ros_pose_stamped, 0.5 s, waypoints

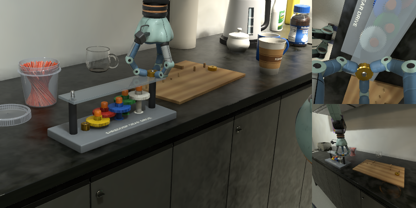R 346 279 102, 1 0 -100, 100 -3 1, 24, tips 0 -20 131, 18 10 132, -17 10 132. Base. Camera -505 1048 447, 69 -64 -34, -67 -74 3
pose: {position: {x: 0.3456, y: 0.2789, z: 0.1024}, orientation: {x: 0.719, y: 0.695, z: 0.003, w: 0.001}}
gripper: {position: 0.0239}
thumb: {thumb_x: 0.0000, thumb_y: -0.0197, thumb_z: 0.1312}
index: {index_x: 0.0175, index_y: 0.0097, index_z: 0.1317}
middle: {middle_x: -0.0172, middle_y: 0.0105, middle_z: 0.1317}
base: {forward: 0.0000, left: 0.0000, turn_left: 0.000}

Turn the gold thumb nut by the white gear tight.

pose: {position: {x: 0.3452, y: 0.2792, z: 0.1026}, orientation: {x: 0.819, y: 0.574, z: 0.002, w: 0.000}}
gripper: {position: 0.0092}
thumb: {thumb_x: 0.0000, thumb_y: -0.0038, thumb_z: 0.1212}
index: {index_x: -0.0061, index_y: -0.0021, index_z: 0.1127}
middle: {middle_x: 0.0052, middle_y: -0.0030, middle_z: 0.1126}
base: {forward: 0.0000, left: 0.0001, turn_left: 0.000}
